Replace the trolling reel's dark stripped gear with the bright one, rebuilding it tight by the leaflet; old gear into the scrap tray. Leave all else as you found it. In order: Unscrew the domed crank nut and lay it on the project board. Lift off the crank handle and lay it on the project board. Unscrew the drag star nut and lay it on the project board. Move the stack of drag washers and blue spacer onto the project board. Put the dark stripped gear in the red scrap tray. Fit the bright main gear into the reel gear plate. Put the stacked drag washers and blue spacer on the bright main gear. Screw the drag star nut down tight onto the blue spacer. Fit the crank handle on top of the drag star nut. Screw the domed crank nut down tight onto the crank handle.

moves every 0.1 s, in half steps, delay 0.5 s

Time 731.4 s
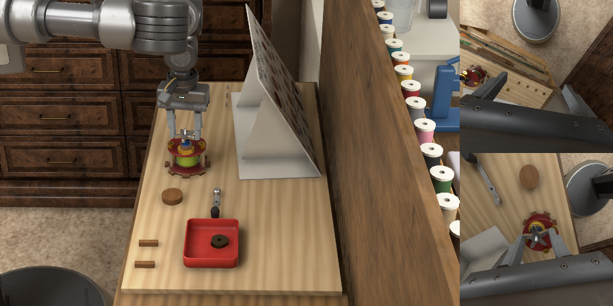C533 R471735623500600500407500538048e466641569 L415694692500600500478500597110e430609749

R500502500500506500500
hold
hold
R500502500500498500510
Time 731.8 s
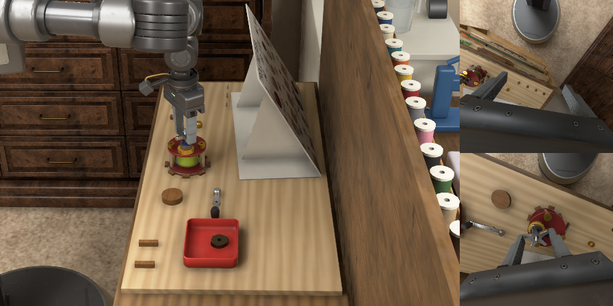C533 R471735623500600500463500593048e466642568 L415694692500600500478500597110e430609749

R500502500500498500507
hold
R501500502
R501498502500482500500e501492502
R500498500500450500500
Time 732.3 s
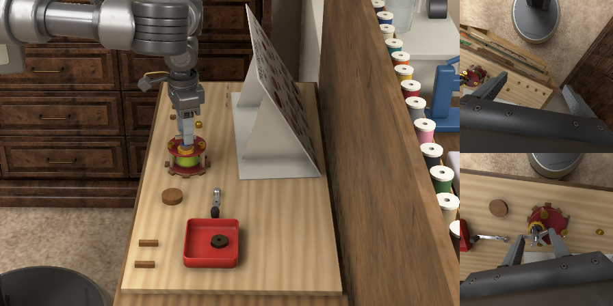C533 R471735623500600500469500595048e466642568 L414694692500600500478500597110e430609749

R500498500500416500500
R498500501500392500500e501486502
R500500500500380500500
R500498500500378500500
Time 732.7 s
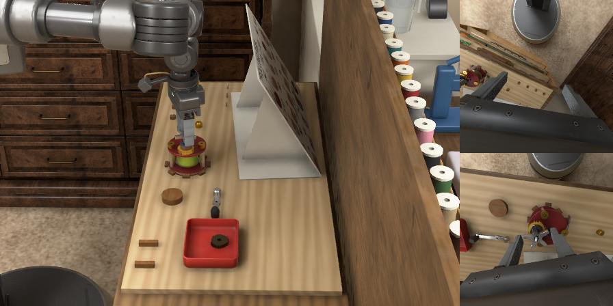C533 R471735624500600500468500595055e466641569 L415694692500600500478500597110e430609749

R500498500500376500500e501484502
R498500501500376500500
R500500500500376500500
R500500500500376500500e501486506
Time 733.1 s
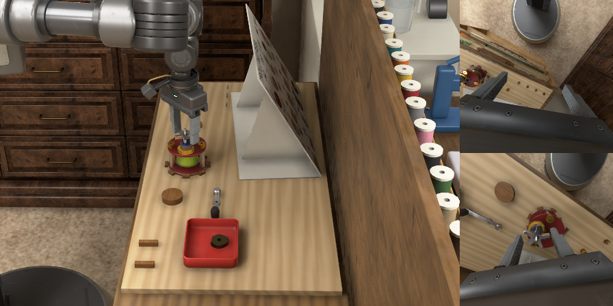C533 R471735624500600500419500559055e466639570 L415694692500600500478500597110e430609749

R500498500500376500500
R500498500500376500500
R500498500500376500500e500486504
R500500500500376500500
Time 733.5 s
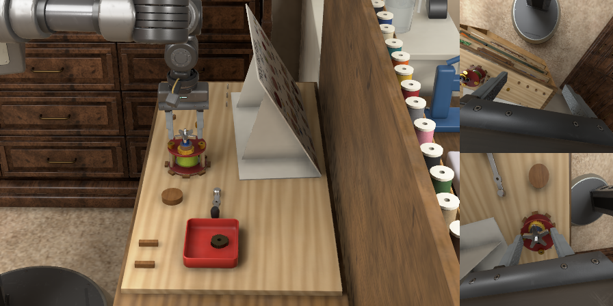C533 R471735624500600500403500476055e466637571 L415694692500600500478500597110e431609749

R500500500500376500500e500482511
R500500500500376500500
R500498500500376500500
R498500501500374500500e500504496
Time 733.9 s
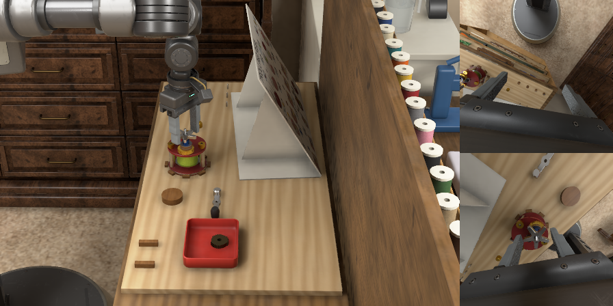C533 R471735624500600500455500411055e466634572 L415694692500600500478500597110e430609749

R500500500500376500500
R499500498500376500500
R500500500500376500500
R500500500500376500500e499506494
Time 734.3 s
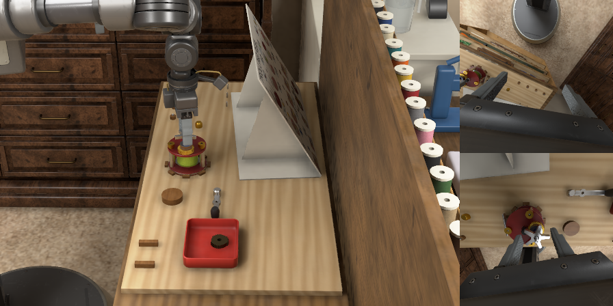C533 R471735624500600500540500408055e466631573 L415694692500600500478500597110e430609749

R500500500501376502500
R500500500501376502500
R500500500500376500500
R500500500500378500500
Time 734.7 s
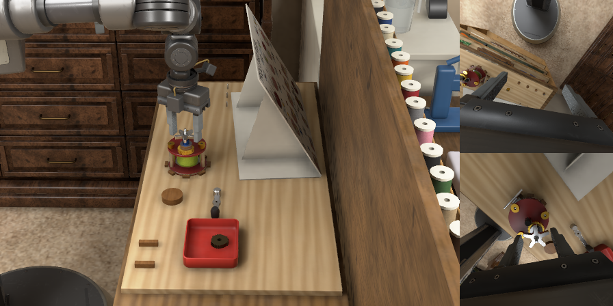C533 R471735623500600500596500472055e466631573 L415694692500600500478500597110e431609749

R498500501500396500500
R501498502500428500500
R500500500500462500487
R500500500500484500500
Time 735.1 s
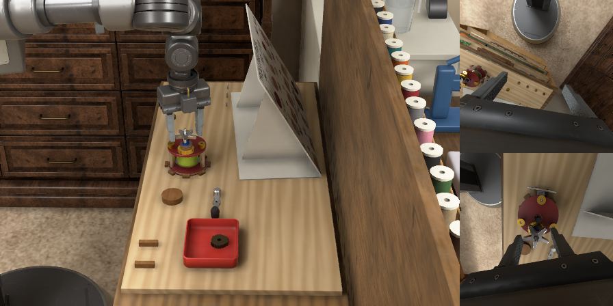C533 R471735624500600500583500555055e466631573 L415694692500600500478500597110e431609749

R499500498
hold
hold
hold
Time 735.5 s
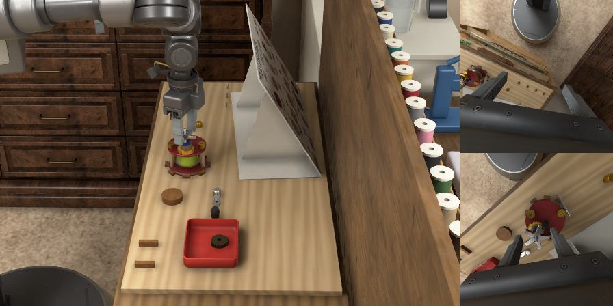C533 R471735624500600500534500594055e466630574 L415694692500600500478500597110e431609749

R500498500500520500492
R500500500500552500500e500502500
R500500500500586500500
R500500500500610500500
R500500500500620500500e499510494
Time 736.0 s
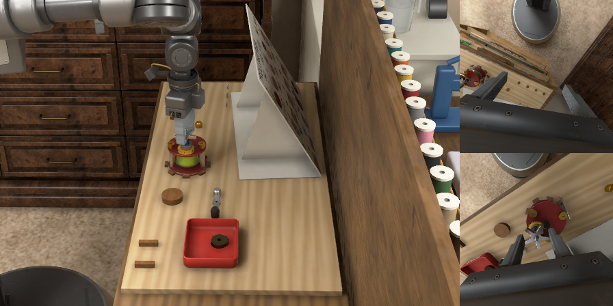C533 R471735624500600500530500595048e466630574 L415694692500600500478500597110e431609749

R500500500500626500500
R500500500500626500500
R500500500500626500500
R500500500500626500500e500512496
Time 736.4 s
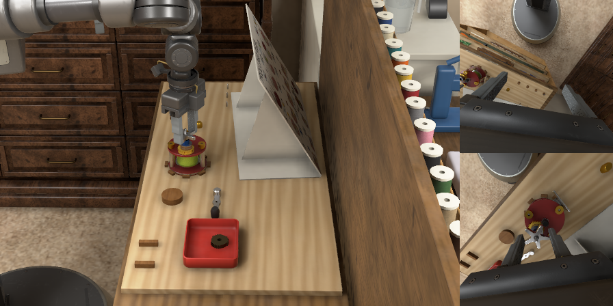C533 R471735624500600500567500574048e466632573 L414694692500600500478500597110e430609749

R500500500500628500500
R500500500500628500500
R500500500500626500500
R500500500500626500500e499510498
